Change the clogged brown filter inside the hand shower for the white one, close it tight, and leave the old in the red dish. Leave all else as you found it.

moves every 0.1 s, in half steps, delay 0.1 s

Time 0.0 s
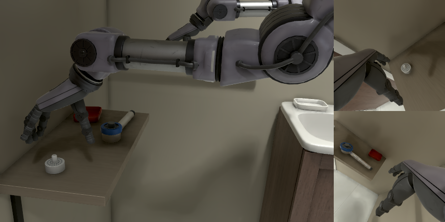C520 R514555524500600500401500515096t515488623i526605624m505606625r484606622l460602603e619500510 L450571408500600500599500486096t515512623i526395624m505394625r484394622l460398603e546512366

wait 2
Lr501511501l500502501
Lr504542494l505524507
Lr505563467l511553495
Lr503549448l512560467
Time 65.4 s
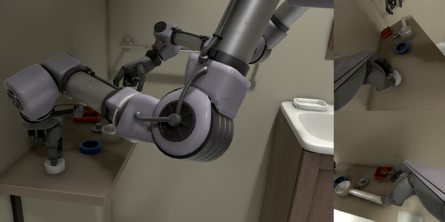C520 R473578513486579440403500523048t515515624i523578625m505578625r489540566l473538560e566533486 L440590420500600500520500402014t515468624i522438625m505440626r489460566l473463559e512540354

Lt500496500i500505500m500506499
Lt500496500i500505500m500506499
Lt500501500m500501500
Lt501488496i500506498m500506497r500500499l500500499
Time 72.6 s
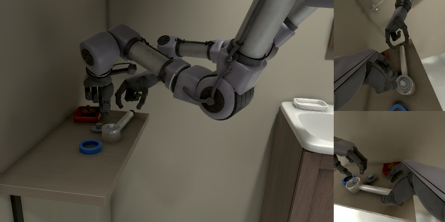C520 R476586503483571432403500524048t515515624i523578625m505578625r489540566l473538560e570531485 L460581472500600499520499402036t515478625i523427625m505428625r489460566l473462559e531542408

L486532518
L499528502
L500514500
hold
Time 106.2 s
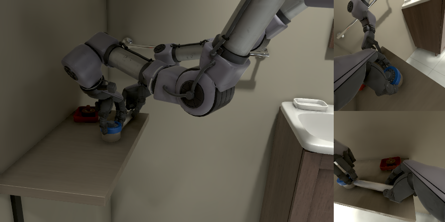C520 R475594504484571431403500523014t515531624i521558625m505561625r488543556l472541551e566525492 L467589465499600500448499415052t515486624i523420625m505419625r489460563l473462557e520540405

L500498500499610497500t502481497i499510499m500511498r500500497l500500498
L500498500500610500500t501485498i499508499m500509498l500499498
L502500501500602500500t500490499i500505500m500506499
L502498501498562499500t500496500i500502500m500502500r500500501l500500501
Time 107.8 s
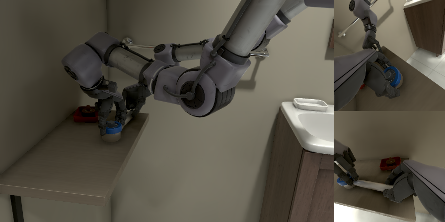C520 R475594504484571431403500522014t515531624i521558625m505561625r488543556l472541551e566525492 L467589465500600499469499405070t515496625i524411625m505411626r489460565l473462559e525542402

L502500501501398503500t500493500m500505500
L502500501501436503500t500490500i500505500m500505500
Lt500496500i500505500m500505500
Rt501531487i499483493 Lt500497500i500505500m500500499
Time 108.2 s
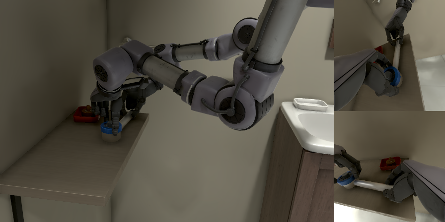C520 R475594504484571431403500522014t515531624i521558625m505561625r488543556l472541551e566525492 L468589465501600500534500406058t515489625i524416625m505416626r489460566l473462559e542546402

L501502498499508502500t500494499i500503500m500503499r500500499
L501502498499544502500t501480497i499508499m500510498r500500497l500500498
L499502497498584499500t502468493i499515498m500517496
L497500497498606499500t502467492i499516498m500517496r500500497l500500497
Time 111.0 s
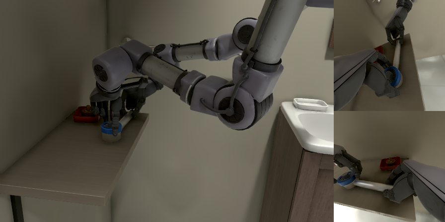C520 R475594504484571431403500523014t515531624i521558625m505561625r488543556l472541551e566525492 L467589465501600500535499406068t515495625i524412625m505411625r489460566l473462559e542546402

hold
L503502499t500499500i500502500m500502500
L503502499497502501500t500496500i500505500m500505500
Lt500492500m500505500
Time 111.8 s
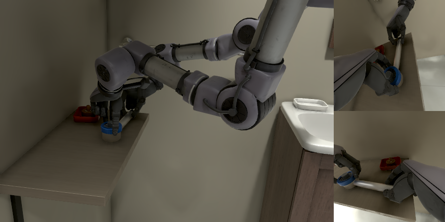C520 R475594504484571431403500523014t515531624i521558625m505561625r488543556l472541551e566525492 L467589465500600500535500406056t515489625i524418625m505417626r489460566l473462559e543546402

Rt503531487 L501502498498584499500t500489499i500506500m500506499r500500499l500500499
L499500497501604498500t501476496i499513499m500514497r500500497l500500497
L499500497501610498500t502465491i499519497m500519495
L499500497501610498500t502468492i499516497m500517495r500500497l500500498
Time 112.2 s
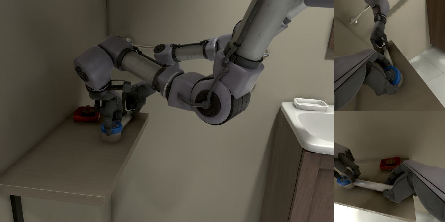C520 R475594504484571431403500523014t515531624i521558625m505561625r488543556l472541551e566525492 L467589465499600499476499403053t515487624i524420626m505418625r489460564l473462557e530544401

L501500498501608498500t502470493m500517496r500500497l500500498
L501500498501610498500t502475495i499513498m500514497l500500498
L500500500499612497500t501480497i499511499m500512498r500500497l500500498
L500500500499608497500t501484498i499508499m500509499l500499498
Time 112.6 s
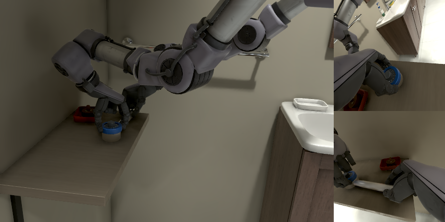C520 R475594504484571431403500523014t515531624i521558625m505561625r488543556l472541551e566525492 L467590465499600500414499450052t515487624i523420625m505419625r489460561l473462555e513533412

L501498498498602499500t501490499i500505500m500506499
L503498499498562499500t500496500i500502500m500502500r500500501l500500501
L503498499498520499500t500499500i500499500m500500499
Lt499500500m500499500
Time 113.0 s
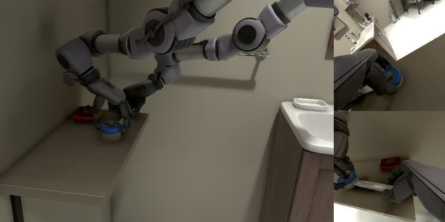C520 R475594504484571431403500523014t515531624i521558625m505561625r488543556l472541551e566525492 L467589465500600500400500505055t515489624i524420626m505418626r489460560l473462554e504516428

L503500499500492500500i500499500
L502502501500460500500t500500499i500499500m500499500
L503502499500424500500t500502500i500497500m500497500
L501502496500408500500t500507500i501494500m500494500r500500502l500500501
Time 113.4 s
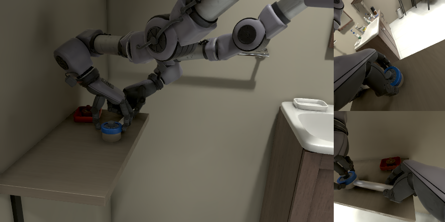C520 R475594504484571431403500522014t515531624i521558625m505561625r488543556l472541551e566525492 L467589465500600499401500485058t515490624i524418625m505417625r489460560l473462555e505520425

L503502497500402500500i501493500m500494500r500500504l500501503
L503500499502404501500t500503500i500496500m500497500r500500504l500501503
L503500499502404501500i500499500r500500503l500500503
L502502501502404501500r500500502
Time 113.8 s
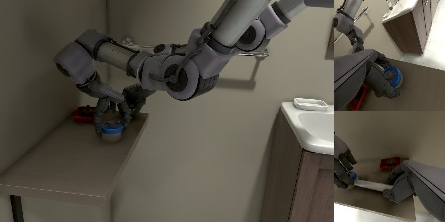C520 R475594504484571431403500522014t515531624i521558625m505561625r488543556l472541551e566525492 L467589465499600499434499425069t515496624i524411625m505411625r489460564l473463558e515535410

L502502501500402500500
L503502499500402500500
L502500501502410501500
L500500500501442503500
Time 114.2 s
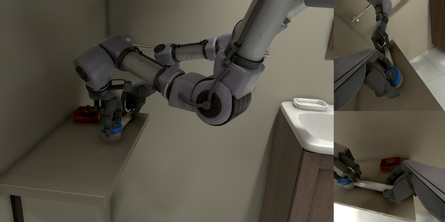C520 R475594504484571431403500522014t515531624i521558625m505561625r488543556l472541551e566525492 L467589465501600499498499400069t515495624i524411626m505411625r489460566l473462559e530544401

L500500500501478503500
hold
L501502498500500500500
hold
Lt500498500i500501500m500502500
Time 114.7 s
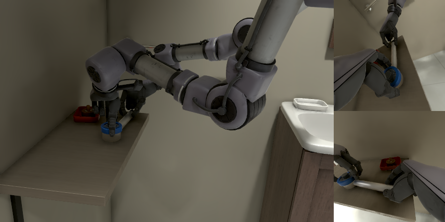C520 R475594504484571431403500522014t515531624i521558625m505561625r488543556l472541551e566525492 L467589465500600500516500401069t515495624i524411626m505411625r489460566l473462559e537546401

L501502498498502499500t500494500i500505500m500505500
L501502498498504499500t500491500i499508500m500508500
Lt500489500i499510500m500510500
Lt500496500i500505500m500505500
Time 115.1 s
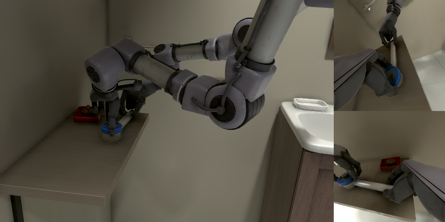C520 R475594504484571431403500522014t515531624i521558625m505561625r488543556l472541551e566525492 L467589465500600499514499401057t515489624i524417626m505417625r489460566l473462559e537546401

Lt501495500i500502500m500503499
Lt501481498i499509499m500509498r500500498l500500498
Lt502467493i499515498m500515496r500500497
L501500498500506500500t503465491i499518497m500517495r500500497l500500497
L501500498500536500500t503464490i498520497m500520495r500500497
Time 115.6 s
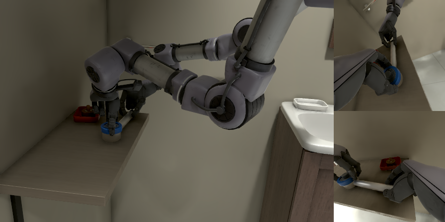C520 R475594504484571431403500522014t515531624i521558625m505561625r488543556l472541551e566525492 L467589465500600499514499401052t515486624i524419625m505418625r489460563l473462557e537546401

L501500498500568500500r500500497l500500498
L499500497500584500500r500500497l500500498
L501500498501588498500r500499497l500500498
L500500500501590498500t503466491i499518497m500518495r500499497l500499498
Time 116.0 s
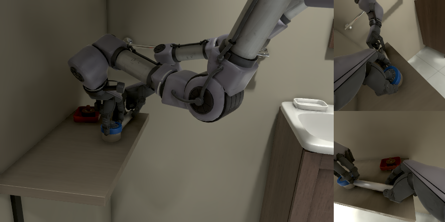C520 R475594504484571431403500523014t515531624i521558625m505561625r488543556l472541551e566525492 L467590465499600499466499406052t515486624i524419625m505418625r489460560l473462555e527543402

L500500500501588498500t503468492i499517497m500517496l500499498
L501500498501576498500t502470493i499516498m500516496r500499498l500499498
L503500499501564498500t502471494i499515498l500499498
L503500499498558499500t501472494m500515497r500499499
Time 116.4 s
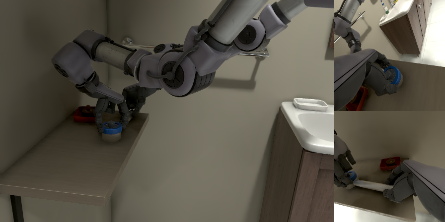C520 R475594504484571431403500522014t515531624i521558625m505561625r488543556l472541551e566525492 L467590465500600500420500440052t516486624i524419625m505419625r488458557l473461552e513534411

L503500499498554499500t500472494r500499499l500499499
L503500497500536500500t498472494i499514498m500514497
hold
hold
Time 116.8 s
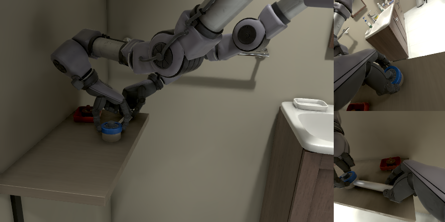C520 R475594504484571431403500522014t515531624i521558625m505561625r488543556l472541551e566525491 L466589465499600500406499467052t519486625i524419625m505420625r488457556l472460551e508527419

L503500497t495471494i499515498
Lt497478496i499511499m500511498
Lt499492499i500504499m500504499
Rt502524491i499488495m500488495 Lt501500500i500499500m500499500
Rt500508498i500496499m500496499 Lt500501500
Rt500499500i500501500m500501500 Li500499500m500499500
Lt499500500i500499500m500499500
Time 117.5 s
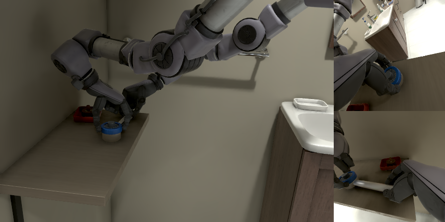C520 R475594504484571431403500522015t515530624i521559625m505561625r488543556l472541551e566525492 L467589465500600500405500468056t519489625i524418625m505418626r488457556l472460551e508526419

Rm500501500 L503498499t499502500i500497500m500497500
Rt500500499i500501500m500501500 L503484499498498499500t498507500i501494500m500493500r500501503l500501502
Rt500498500i500503500m500504501 L500470500498492499500t497510499i501491500m500491500r500501505l500501504
Rt500495500i501508500m500508500r500499503l500499502 L500466500500480500500t497508500i501491500m500492500r500501505l500501504
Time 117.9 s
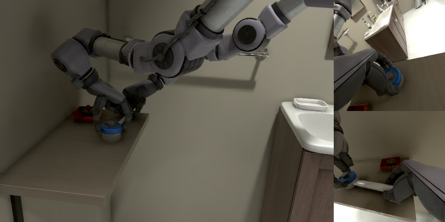C520 R475595504484571431403500522019t515528624i522560625m505562625r488543556l472541551e566525492 L467588465500600499405500468062t518492625i524415625m505414626r488457556l472460551e509527419

R503502497t500491500i501512500m500513500r500498506l501498505 L501468498500468500500t498504500i500495500m500496500r500501506l500501505
R503488497t500490500i501513500m500519501r500497507l501498506 L501472496500462500500i500499500m500499500r500501505l500501504
R501468498t500491500i501511500m500521501r500499505l500498505 L498472495500462500500t500499500i500501500r500501504l500501504
R504452500m500509500r500500504l500499503 L496474488500464500500t500499500
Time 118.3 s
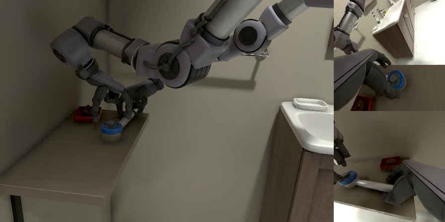C520 R476594504484571431403500522039t515519624i523572625m505574625r489541562l473538556e567526490 L467581464500600499414499449078t515500624i525407625m505407626r489459564l473462557e512532414

R512444502m500499500l500500502 L495474479500464500500
R534444507r500500502 L494474466500464500500
R556446511m500496501l500500501 L491474458500462500500
R570454514 L492474454503462499500
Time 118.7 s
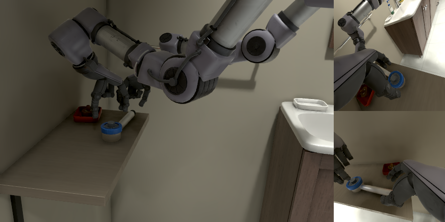C520 R479583504484571431403500523051t515514624i523579625m505581625r489540566l473538559e573533484 L466575460500600499431499428077t516499624i525408625m505407626r489460566l473462559e515537405

R569462516m500499500 L493476457503464499500
R553470512 L492478460500468500500
R536480507 L493480467500472500500
R518488505 L495488479500482500500
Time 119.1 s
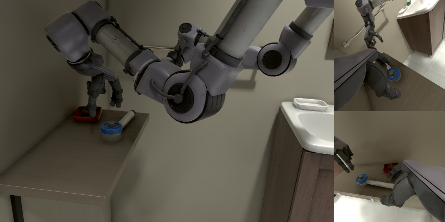C520 R492574507484571431403500523050t515514624i523579625m505579625r489540566l473538559e584540481 L464570451500600500452500412077t516499624i525408625m505407626r489460566l473462559e516541392

R508498501
L499500502
hold
L500500500
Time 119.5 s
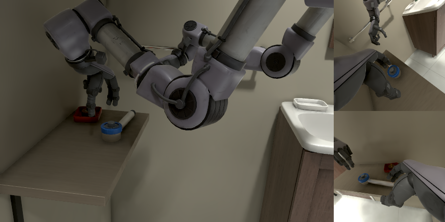C520 R495573507484571431403500523050t515514624i523579625m505579625r489540566l473538559e586541482 L464568448500600500459500409077t516499624i525408625m505407626r489460566l473462559e516542388

hold
L498500499
hold
L498500499
hold
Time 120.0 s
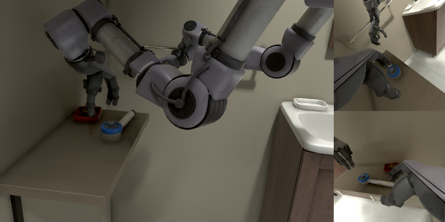C520 R495573507484571431403500522050t515514624i523579625m505579625r489540566l473538559e586541482 L463568448500600500459500409077t516499624i525408625m505407626r489460566l473462559e516542388

hold
hold
hold
hold
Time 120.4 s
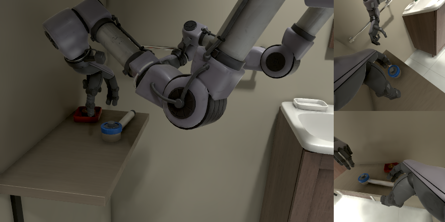C520 R495573507484571431403500522050t515514624i523579625m505579625r489540566l473538559e586541482 L463568448500600500459500409077t516499624i525408625m505407626r489460566l473462559e516542388

hold
hold
hold
hold
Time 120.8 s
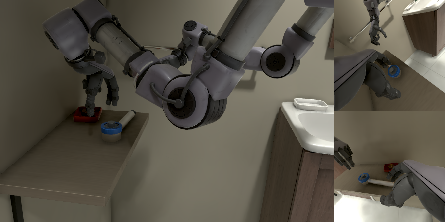C520 R495573507484571431403500522050t515514624i523579625m505579625r489540566l473538559e586541482 L463568448500600500459500409077t516499624i525408625m505407626r489460566l473462559e516542388

done
